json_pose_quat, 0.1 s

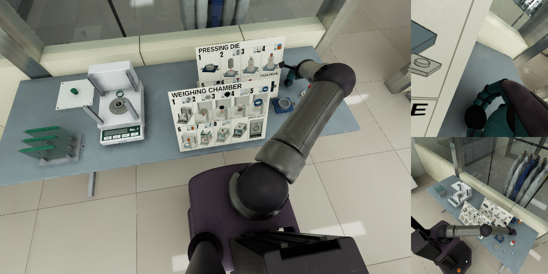R 648 -432 29, 0 0 -100, 87 -50 0, 39, tips 15 19 124, 24 72 125, 6 73 125, -10 40 61, -21 39 56. Base. Camera 3 142 846, 42 -7 -91, -16 -99 0
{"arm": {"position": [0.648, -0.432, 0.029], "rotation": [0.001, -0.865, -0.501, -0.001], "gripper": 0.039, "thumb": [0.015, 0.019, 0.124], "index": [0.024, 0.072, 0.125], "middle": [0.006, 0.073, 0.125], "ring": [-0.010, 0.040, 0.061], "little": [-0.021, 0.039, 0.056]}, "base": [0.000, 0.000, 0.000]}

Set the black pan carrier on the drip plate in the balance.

{"arm": {"gripper": 0.024, "thumb": [0.016, 0.030, 0.122], "index": [0.023, 0.067, 0.124], "middle": [0.006, 0.067, 0.124], "ring": [-0.010, 0.040, 0.058], "little": [-0.021, 0.039, 0.054]}}
